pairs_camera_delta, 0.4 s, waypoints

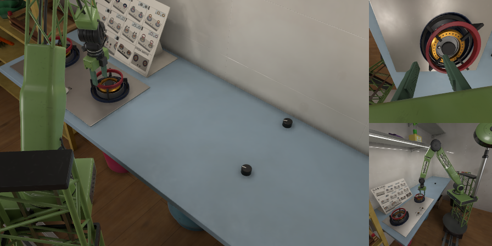R -368 -188 1775, -1 72 70, 49 -61 63, 55. Base. Camera 2077, 0 -72 -70

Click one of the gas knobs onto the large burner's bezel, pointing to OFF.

position x=+0 y=+0 z=+0 | base forward=-20 left=-19 turn_left=-8.7
